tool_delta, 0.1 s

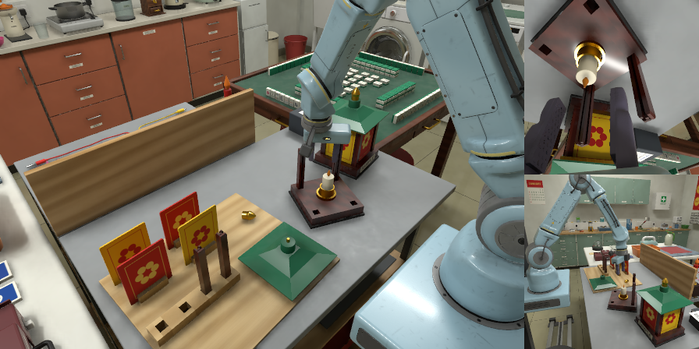R 118 481 718, 1 99 10, -99 0 13, 44. Base. Camera 665, -1 60 80, 100 2 0

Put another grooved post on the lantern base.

R543533483501510514486 B500500500
